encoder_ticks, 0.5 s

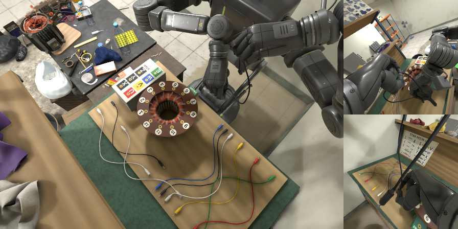R joints 98 6 -74 113 58 -78 94, 356 187 263, -6 43 -90, 92 38 12, 1, tips 18 34 107, 19 55 109, 6 44 63, -10 41 57, -22 41 52. L joints 104 56 -36 115 105 -88 29, 354 174 457, 18 -30 -94, -71 62 -33, 0, tips 18 -42 106, 19 -51 107, 7 -45 63, -10 -43 56, -22 -42 51. Torso joints 262. Base. Camera 688 290 832, -23 -29 -93, -74 67 -2
3161,2111,1205,3335,2702,1165,3112,1,18,34,107,19,55,109,6,44,63,-10,41,57,-22,41,52,3226,2686,1634,3355,3243,1044,2378,0,18,-42,106,19,-51,107,7,-45,63,-10,-43,56,-22,-42,51,262,0,0,2048

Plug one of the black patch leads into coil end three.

3142,2288,1252,3332,2807,1181,2943,0,20,52,96,23,38,97,6,45,63,-11,42,57,-22,42,51,3237,2622,1539,3355,3094,1066,2561,0,20,-56,96,22,-37,97,7,-45,63,-10,-43,56,-21,-41,52,262,0,0,2048
